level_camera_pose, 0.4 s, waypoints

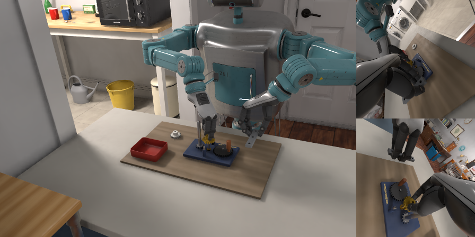R 56 531 856, 0 100 0, 26 0 -96, 3, tips 14 34 124, 16 60 125, 7 44 64. L 192 508 820, -8 98 -15, 89 0 -45, 13, tips 15 -31 124, 21 -58 126, 4 -59 125. Base. Camera 614, -4 48 88, 100 7 0
R514633464500600500526500404003t500500500i500500500m500500500 L548627455492598485589500455013t500500500i500500500m500500500 B500500500

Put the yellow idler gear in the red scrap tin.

R511608464500600500525500403000t503517494i502486495 L548627455492598485589500455000t501482494i500513495m500506497
